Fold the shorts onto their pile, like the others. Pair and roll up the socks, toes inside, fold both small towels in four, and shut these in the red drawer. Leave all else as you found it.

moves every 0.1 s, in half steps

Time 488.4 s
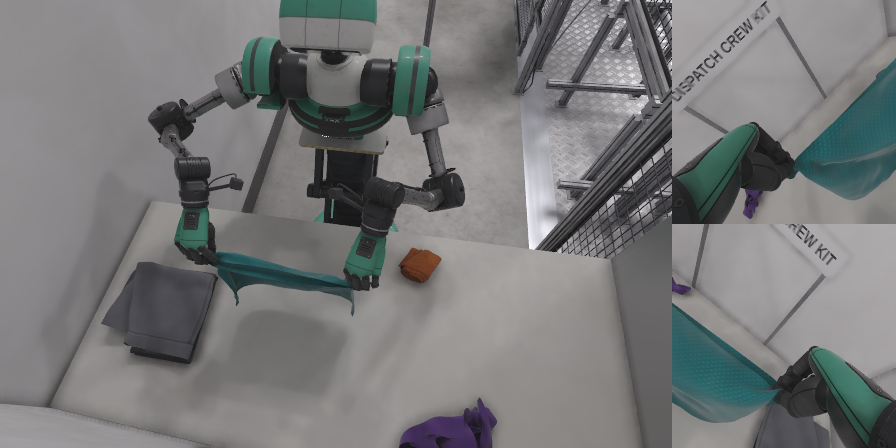C560 R408703345498598483490483402000t514539624i521550626m504550625r487547622l472549609e368688445 L497701327493598484539518590000t516457624i522449626m503451626r487453622l472451610e558717394

hold
hold
hold
hold
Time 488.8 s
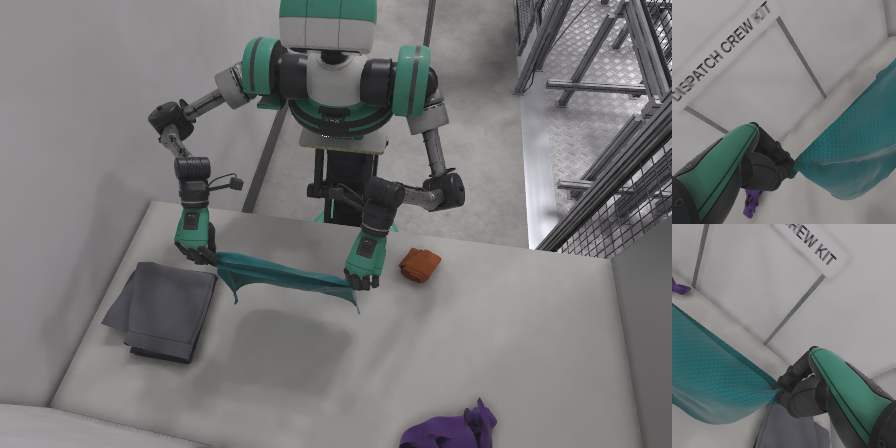C560 R409703345498598483490483402000t514539624i521550626m504550625r487547622l472549609e368688445 L497701327493598484539518590000t516457624i522449626m503451626r487453622l472451610e558717394

hold
hold
hold
hold
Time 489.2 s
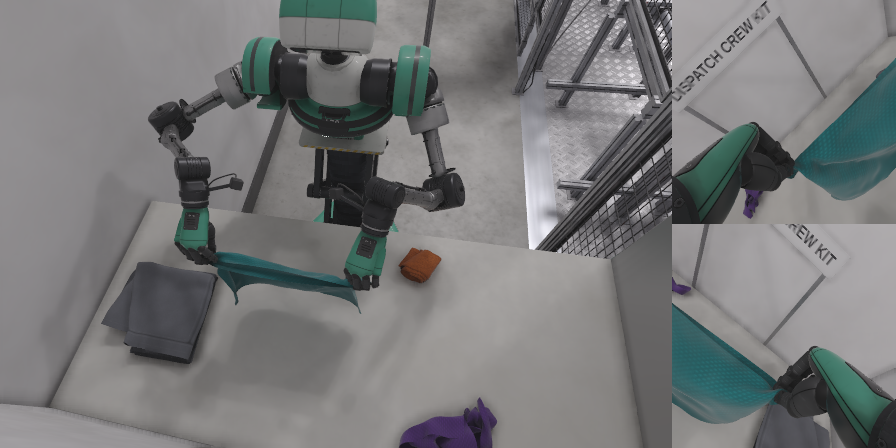C560 R409703345498598483490483402000t514539624i521550626m504550625r487547622l472549609e368688445 L497701327493598484539518590000t516457624i522449626m503451626r487453622l472451610e558717394

hold
hold
hold
hold
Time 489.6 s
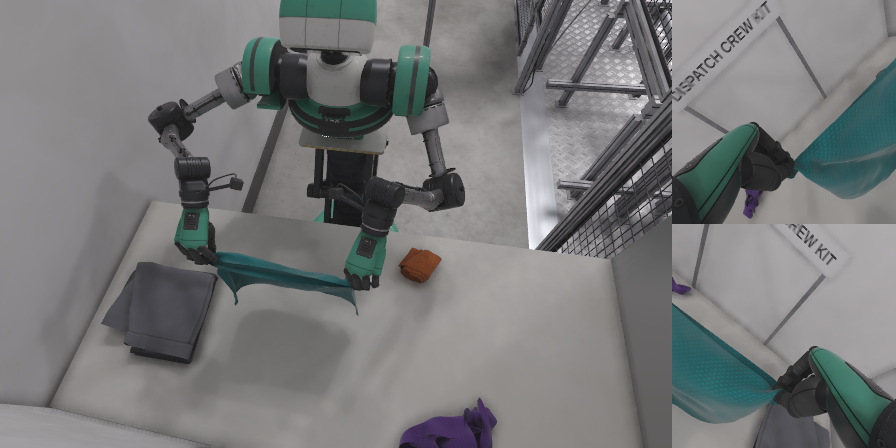C560 R409703345498598483490483402000t514539624i521550626m504550625r487547622l472549609e368688445 L497701327493598484539518590000t516457624i522449626m503451626r487453622l472451610e558717394

hold
hold
hold
hold
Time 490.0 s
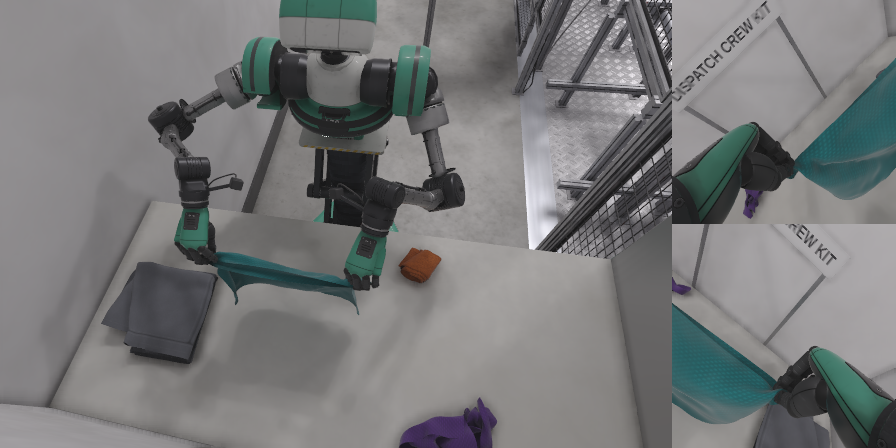C560 R409703345498598483490483402000t514539624i521550626m504550625r487547622l472549609e368688445 L497701327493598484539518590000t516457624i522449626m503451626r487453622l472451610e558717394

hold
hold
hold
hold
hold
